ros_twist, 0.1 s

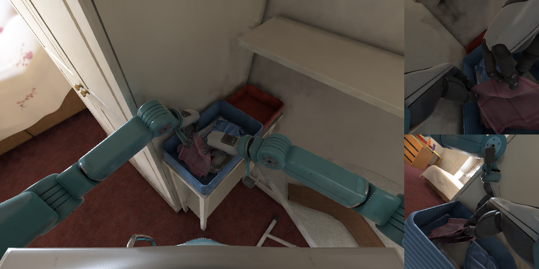R 415 -18 924, 22 36 -91, 48 77 42, 0, tips 13 39 125, 22 48 125, 2 49 126. L 484 35 924, 3 -4 -100, -87 49 -5, 0, tips 14 -37 126, 22 -51 126, 6 -52 126. Base. Head 0 54. Camera 115 0 1438, 58 0 -81, 0 -100 0

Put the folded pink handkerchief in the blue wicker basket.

right_twist: {linear: {x: 0.067, y: -0.069, z: -0.019}, angular: {x: 0.06, y: -0.02, z: -0.13}}
right_gripper: {position: 0.000}
right_thumb: {thumb_x: 0.000, thumb_y: 0.000, thumb_z: 0.000}
right_index: {index_x: 0.000, index_y: 0.000, index_z: 0.000}
right_middle: {middle_x: 0.000, middle_y: 0.000, middle_z: 0.000}
left_twist: {linear: {x: 0.065, y: -0.067, z: -0.020}, angular: {x: -0.03, y: 0.00, z: 0.00}}
left_gripper: {position: 0.000}
left_thumb: {thumb_x: 0.000, thumb_y: 0.000, thumb_z: 0.000}
left_index: {index_x: 0.000, index_y: 0.000, index_z: 0.000}
left_middle: {middle_x: 0.000, middle_y: 0.000, middle_z: 0.000}
cmd_vel: {linear: {x: 0.000, y: 0.000}, angular: {z: 0.00}}
head: {pan: 0.00, tilt: 0.00}
